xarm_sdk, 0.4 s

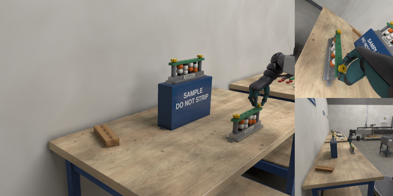R 704 -293 122, 0 0 -100, 31 95 0, 26, tips 15 28 122, 24 68 123, 6 69 123, -8 31 78, -18 32 70. Base. Camera -78 921 526, 79 -55 -27, -58 -82 0
arm.set_servo_cartesian([704.2, -293.3, 122.1, -179.7, -0.1, 161.7])
arm.set_gripper_position(236)
arm.move_thumb(15.3, 27.8, 121.8)
arm.move_index(23.5, 67.9, 122.8)
arm.move_middle(6.4, 69.4, 123.1)
arm.move_ring(-8.2, 31.0, 77.6)
arm.move_little(-18.4, 32.1, 70.0)
base.move(0.0, 0.0, 0.0)

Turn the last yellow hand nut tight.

arm.set_servo_cartesian([703.7, -292.5, 121.7, -179.6, 0.3, 128.1])
arm.set_gripper_position(65)
arm.move_thumb(17.3, 51.1, 113.1)
arm.move_index(22.6, 55.8, 119.6)
arm.move_middle(5.3, 56.4, 118.9)
arm.move_ring(-8.1, 29.3, 71.2)
arm.move_little(-15.8, 31.3, 63.6)
